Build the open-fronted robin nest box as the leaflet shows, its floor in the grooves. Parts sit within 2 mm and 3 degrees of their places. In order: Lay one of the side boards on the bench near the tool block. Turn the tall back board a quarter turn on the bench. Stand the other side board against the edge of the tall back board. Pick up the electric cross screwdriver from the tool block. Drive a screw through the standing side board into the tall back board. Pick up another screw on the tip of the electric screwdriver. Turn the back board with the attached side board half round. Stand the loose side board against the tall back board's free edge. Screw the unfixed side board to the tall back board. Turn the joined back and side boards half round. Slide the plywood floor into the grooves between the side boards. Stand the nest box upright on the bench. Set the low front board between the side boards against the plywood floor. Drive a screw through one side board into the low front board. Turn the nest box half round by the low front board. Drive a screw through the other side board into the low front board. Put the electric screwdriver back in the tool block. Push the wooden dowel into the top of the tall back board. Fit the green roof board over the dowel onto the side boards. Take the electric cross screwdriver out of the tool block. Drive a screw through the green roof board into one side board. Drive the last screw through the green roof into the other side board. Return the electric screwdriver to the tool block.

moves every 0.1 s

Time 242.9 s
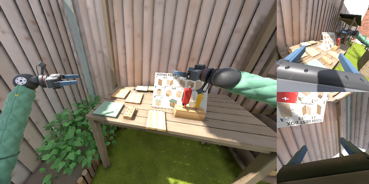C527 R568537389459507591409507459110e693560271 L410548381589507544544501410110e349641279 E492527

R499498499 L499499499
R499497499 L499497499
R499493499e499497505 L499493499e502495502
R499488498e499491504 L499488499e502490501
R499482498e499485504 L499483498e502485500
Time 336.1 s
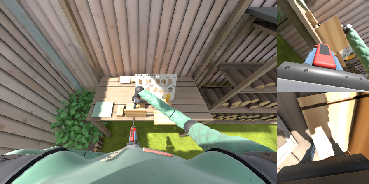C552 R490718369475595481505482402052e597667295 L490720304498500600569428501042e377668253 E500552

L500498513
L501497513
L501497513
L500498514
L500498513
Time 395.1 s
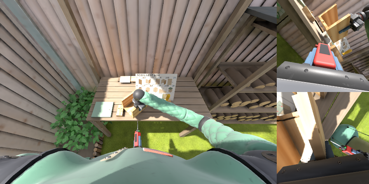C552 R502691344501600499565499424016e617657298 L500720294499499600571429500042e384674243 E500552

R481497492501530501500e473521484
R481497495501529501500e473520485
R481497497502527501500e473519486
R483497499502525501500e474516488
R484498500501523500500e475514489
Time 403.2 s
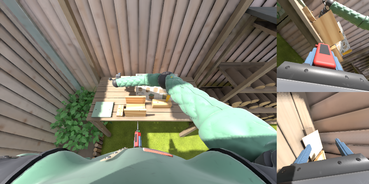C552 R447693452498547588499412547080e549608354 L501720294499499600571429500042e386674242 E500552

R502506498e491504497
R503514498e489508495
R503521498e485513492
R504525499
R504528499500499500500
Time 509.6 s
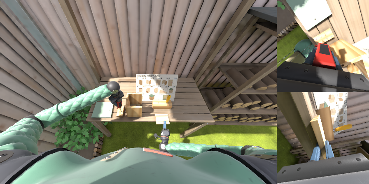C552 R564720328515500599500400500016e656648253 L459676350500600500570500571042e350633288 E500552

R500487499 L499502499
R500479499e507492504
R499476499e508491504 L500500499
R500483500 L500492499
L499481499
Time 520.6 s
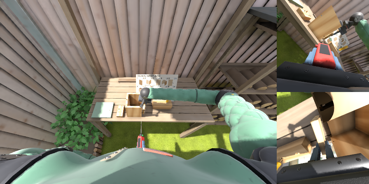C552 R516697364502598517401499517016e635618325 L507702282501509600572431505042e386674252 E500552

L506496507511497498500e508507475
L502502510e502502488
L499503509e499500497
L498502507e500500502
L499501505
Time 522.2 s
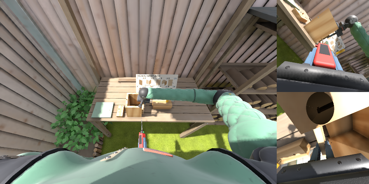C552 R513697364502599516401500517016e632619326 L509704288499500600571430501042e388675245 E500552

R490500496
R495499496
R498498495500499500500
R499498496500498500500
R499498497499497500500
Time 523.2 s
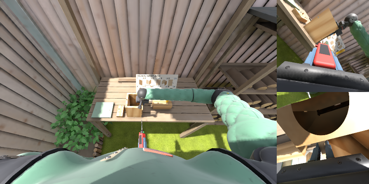C552 R510697362501599516400500506016e630619328 L509704288499500600571430501042e388675245 E500552

R498499499499494500500
R498500499499495500500
R499504499
R499507500
R500508500
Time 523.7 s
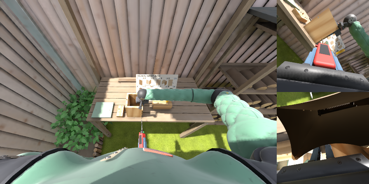C552 R510699362500599516400500500016e630619328 L509704288499500600571430501042e388675245 E500552

R500506500
R500503500
hold
hold
R499499499
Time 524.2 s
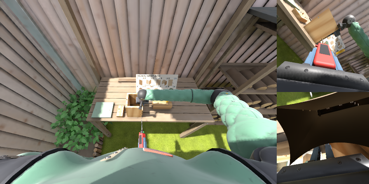C552 R510701363500599516400500500016e630620328 L509704288499500600571430501042e388675245 E500552

R499500499
R499502499
R499503499
R500502499
R500502499
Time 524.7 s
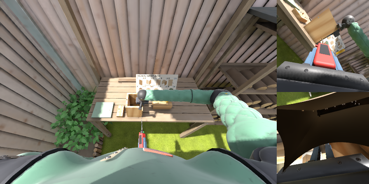C552 R510702363500599516400500500016e629620328 L509704288499500600571430501042e388675245 E500552

R500502499
R500502499
R500502499
hold
R500498499
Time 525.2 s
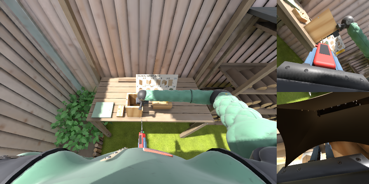C552 R510703363500599516400500500016e629621328 L509704288499500600571430501042e388675245 E500552

hold
hold
hold
hold
hold
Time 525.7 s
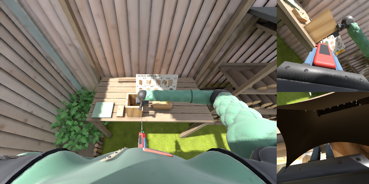C552 R510703363500599516400500500016e629621327 L509704288499500600571430501042e388675245 E500552

R499499498
R498498498
R497498498
R496499498
R496499498
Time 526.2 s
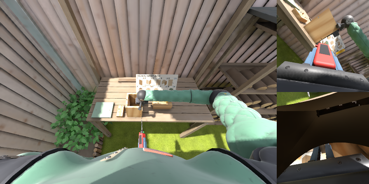C552 R509703363501599516400501500016e628621328 L509704288499500600571430501042e388675245 E500552

R496498499
R496498499
R497499499
R497499499
R497499499
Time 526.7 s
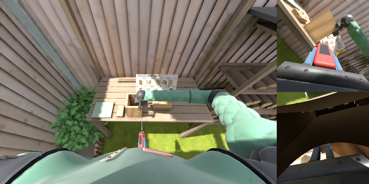C552 R508703363501599516400501500016e627621328 L509704288499500600571430501042e388675245 E500552

hold
hold
hold
hold
hold
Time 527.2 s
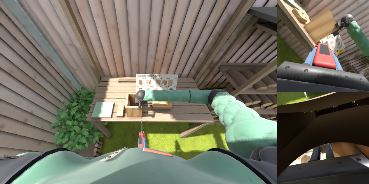C552 R508703363501599516400501500016e627621329 L509704288499500600571430501042e388675245 E500552

R497498499
R496498499
R496499499
R497499498
hold
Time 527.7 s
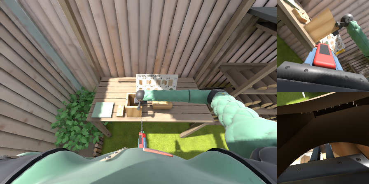C552 R507703363501599516400501501016e626622329 L509704288499500600571430501042e388675245 E500552

hold
hold
hold
hold
hold
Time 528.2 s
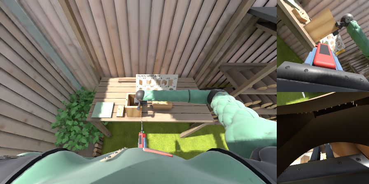C552 R507703363501599516400501501016e626622329 L509704288499500600571430501042e388675245 E500552

R499499499
hold
hold
hold
hold
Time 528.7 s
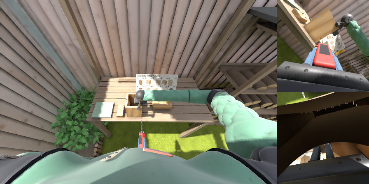C552 R507703363501599516400501501016e626622329 L509704288499500600571430501042e388675245 E500552

hold
L497500503
L494502507500501500500
L492504512
L492504513501501499500
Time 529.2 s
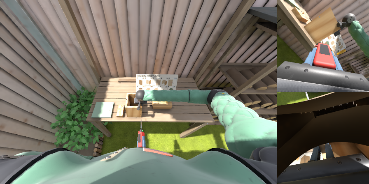C552 R507703363501599516400501501016e626622329 L507705292500500600571429500042e386674247 E500552

L494502511501501499500
L497500506
L500498505
L500498505
L500498506
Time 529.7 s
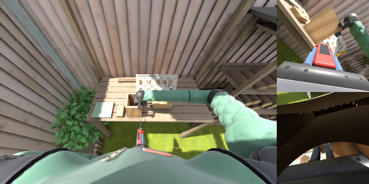C552 R507703363501599516400501501016e626622329 L506706296501500600570429499042e385673249 E500552

L499499505
L500499505
L500498505e500499508
L500498505
L500498504
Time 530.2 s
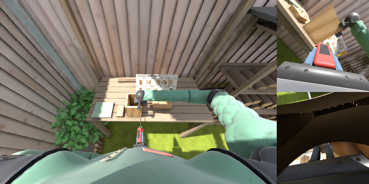C552 R507703363501599516400501501016e626622329 L506706298501500600570429499042e385673251 E500552

hold
hold
R500499498
hold
hold
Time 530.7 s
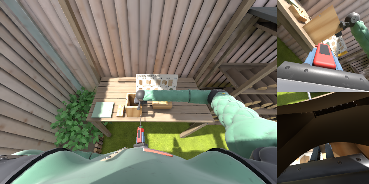C552 R507703363500599516400500500016e627622329 L506706299501500600570429499042e385673251 E500552

R499499497 L499498501
R499499495 L499498503
R499499494499500499500 L500498504
R499499492 L500498505
R499499491499500499500 L500498506
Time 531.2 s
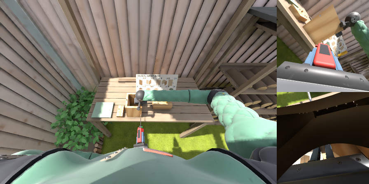C552 R507703362501599517400501500016e626622329 L506706299501500600570429500042e385673251 E500552

R499499490 L499498508
R499500489498499499500 L499498510
R499500488 L499497511
L500497511
R499501489498500499500
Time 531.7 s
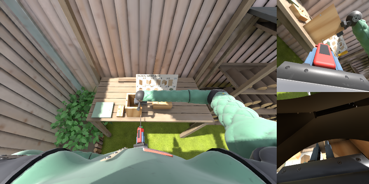C552 R507703362502598517400502500016e626622329 L506706299501501600570429500042e385673251 E500552

hold
hold
hold
hold
hold
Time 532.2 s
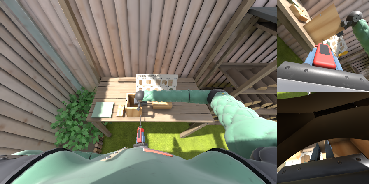C552 R507702362502598518400502500016e626622329 L506706299501501600570429500042e385673251 E500552

hold
hold
hold
hold
hold
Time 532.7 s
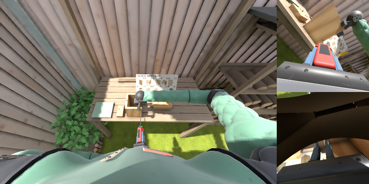C552 R507702361502598518400502500016e626622329 L506706299501501600570429500042e385673251 E500552

L499497509
L500497511
L500497513
L500496513
L499497513
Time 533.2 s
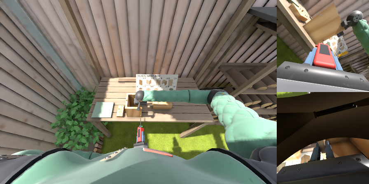C552 R507702362502598517400502500016e626622329 L506706300501501600570428500042e385673251 E500552

L499497513
L500497514
hold
R500502490
L499496513
